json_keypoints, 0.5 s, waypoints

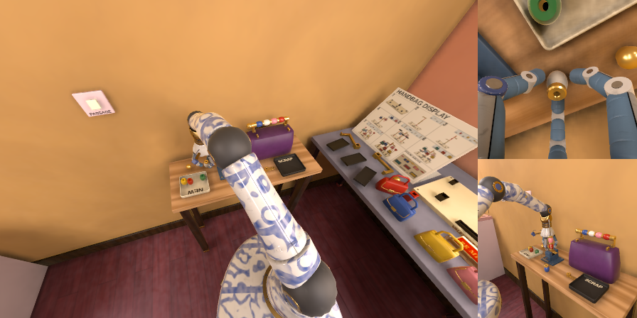R 559 301 24, 1 1 -100, 69 72 1, 34, tips 0 -25 146, 22 13 146, -21 13 146. Camera 18 150 674, 66 -1 -76, -1 -100 0
{"arm": {"points": [557.6, 300.7, 144.1, 539.9, 281.7, 23.8, 577.4, 320.9, 24.3], "thumb": [0.0, -25.2, 146.0], "index": [21.9, 12.9, 146.4], "middle": [-21.0, 13.1, 146.4]}}

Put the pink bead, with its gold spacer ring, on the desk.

{"arm": {"points": [556.8, 299.6, 192.5, 538.2, 279.3, 72.2, 577.6, 321.2, 72.8], "thumb": [0.0, -26.0, 146.2], "index": [22.8, 13.5, 146.6], "middle": [-23.3, 13.6, 146.8]}}
